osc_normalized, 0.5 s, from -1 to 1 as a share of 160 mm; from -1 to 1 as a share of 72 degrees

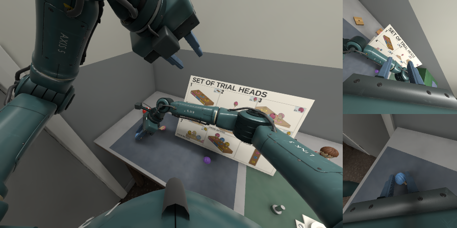R 462 170 34, -14 65 -74, 98 20 -1, 29. L 408 -30 395, 54 -58 -61, -15 -78 60, 42. Base. Camera 113 2 472, 75 2 -66, 2 -100 0

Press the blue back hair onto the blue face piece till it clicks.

[-0.001, 0.008, -0.017, 0.000, 0.000, 0.000, 0.55, 0.000, 0.000, 0.000, 0.000, 0.000, 0.000, 0.24, 0.000, 0.000, 0.000]
